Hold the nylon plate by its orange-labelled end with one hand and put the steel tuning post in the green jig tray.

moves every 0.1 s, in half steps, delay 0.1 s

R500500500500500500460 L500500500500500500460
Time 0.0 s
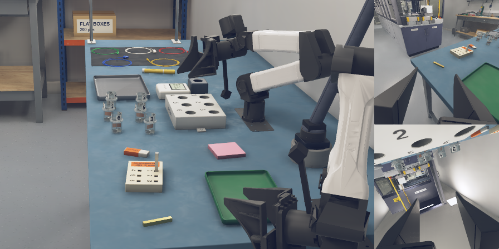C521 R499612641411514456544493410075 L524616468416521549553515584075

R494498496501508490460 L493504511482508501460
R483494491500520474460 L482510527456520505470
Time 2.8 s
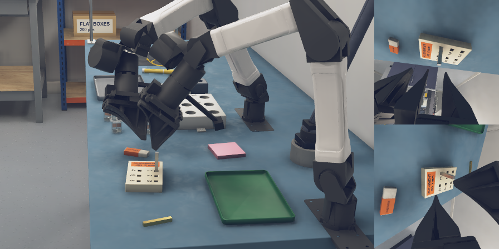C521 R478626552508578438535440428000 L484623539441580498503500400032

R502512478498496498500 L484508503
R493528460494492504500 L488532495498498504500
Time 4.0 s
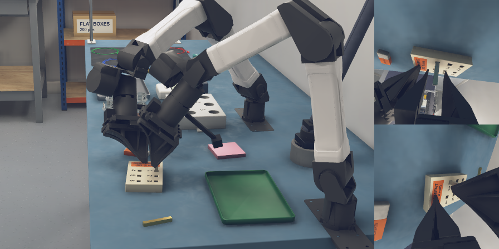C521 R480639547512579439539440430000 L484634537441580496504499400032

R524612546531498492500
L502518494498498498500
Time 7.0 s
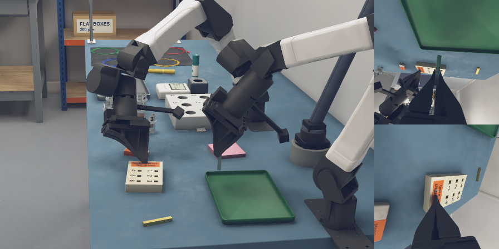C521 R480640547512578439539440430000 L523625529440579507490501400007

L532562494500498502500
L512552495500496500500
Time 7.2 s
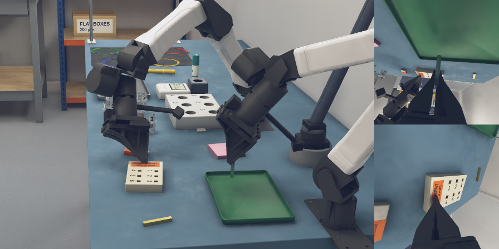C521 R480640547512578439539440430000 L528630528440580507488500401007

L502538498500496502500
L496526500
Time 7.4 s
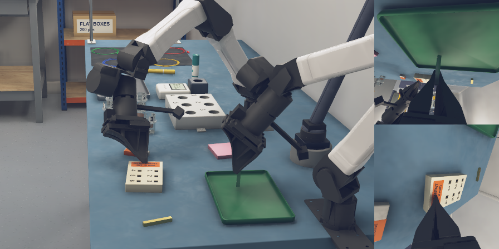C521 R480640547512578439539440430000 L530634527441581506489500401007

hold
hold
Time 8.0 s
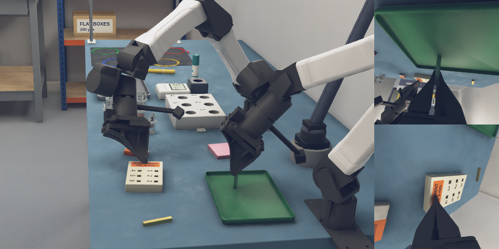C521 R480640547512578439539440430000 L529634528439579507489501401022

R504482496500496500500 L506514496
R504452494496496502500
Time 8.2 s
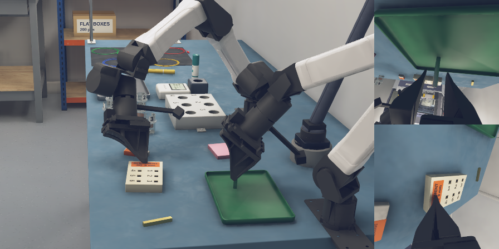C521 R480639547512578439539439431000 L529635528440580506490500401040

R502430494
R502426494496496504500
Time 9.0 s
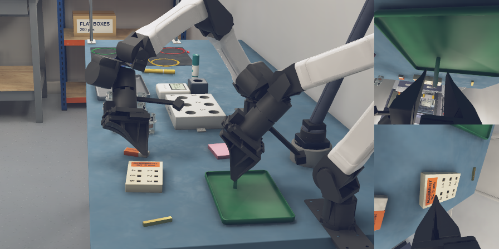C521 R480634547513578439539439431000 L529635528440580506490500401044

R501382540500498498540 L546412476492496495500
R494362549496498502540 L539376487498498502500
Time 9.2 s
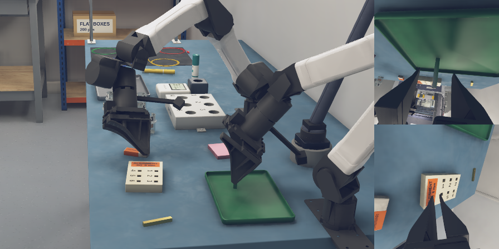C521 R480632548514579440539440430035 L531635526442581505490498401075

R486360551492500507533 L522366498505496508500
R484376549491500509500 L514384501507496508500
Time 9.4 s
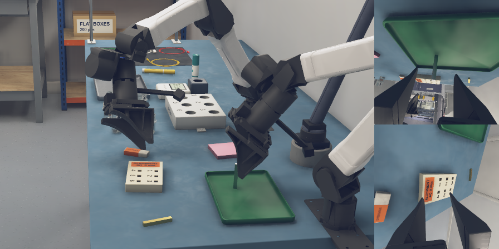C521 R479625550514579440539440430073 L533626527440580506489500401075

R489408539 L512422495502496504500
hold
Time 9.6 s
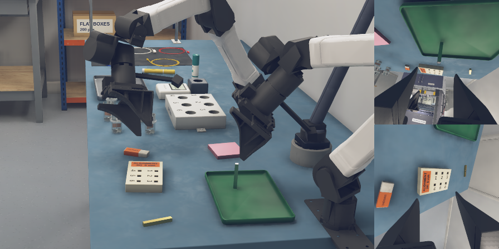C521 R477617553511578438540440431075 L533617528438578508489502401075

hold
R509472509496498500500
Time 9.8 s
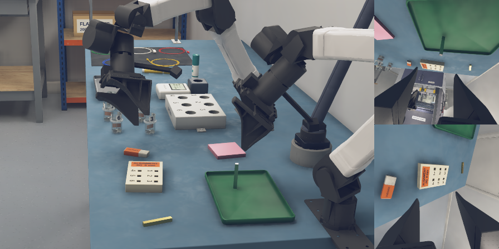C521 R476614555511578438540440431075 L533614528438578508490502401075

hold
L502486498
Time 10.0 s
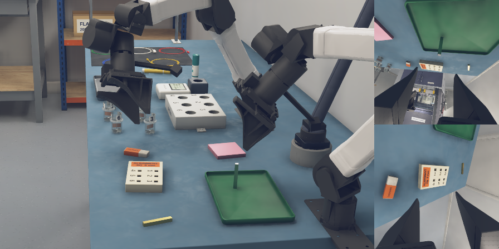C521 R477614556512578439540440431075 L534615527439579507490501400075

R502472502
hold
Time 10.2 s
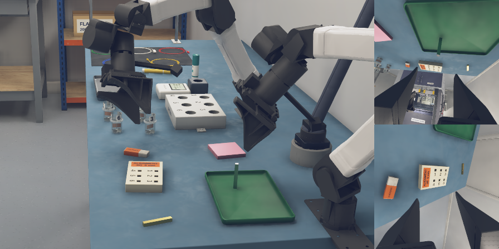C521 R477614556512578439540440431075 L534615527439579507490501400075

hold
hold
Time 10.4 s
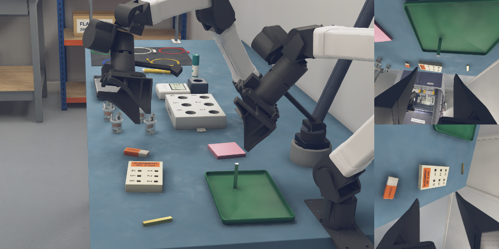C521 R477614556512578439540440431075 L534615527439579507490501400075

hold
hold
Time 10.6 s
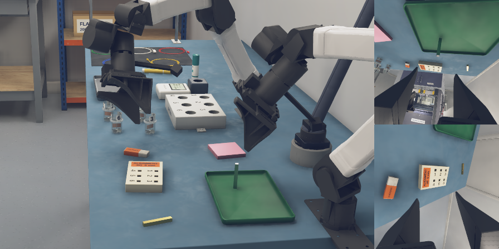C521 R477614556512578439540440431075 L534615527439579506490501400075

hold
hold
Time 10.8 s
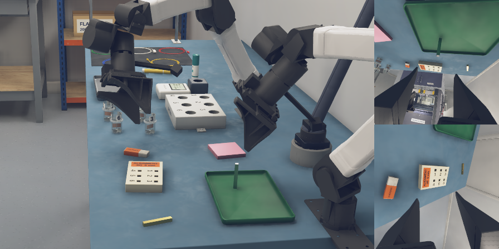C521 R477614556512578439540440431075 L534615527439579506490501400075

done
